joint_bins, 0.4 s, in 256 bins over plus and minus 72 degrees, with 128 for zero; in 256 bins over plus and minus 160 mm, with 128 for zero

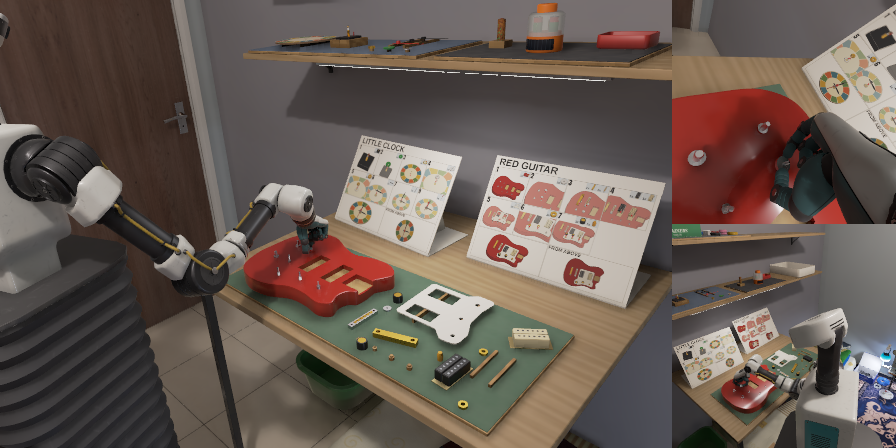R joints 25 22 86 30 -72 -13, 570 -339 836, -1 0 -100, 98 19 -1, 6, tips 17 32 107, 18 61 108, 7 44 63, -10 41 57, -21 41 51. Torso joints 348. Base. Camera -558 -1007 1504, 81 42 -41, 42 -90 -8

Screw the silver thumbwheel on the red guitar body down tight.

132 105 119 54 119 212 0 128 128 128 128 128 128 128 128 128 128 129 127 128 129 128 128 128 128 128
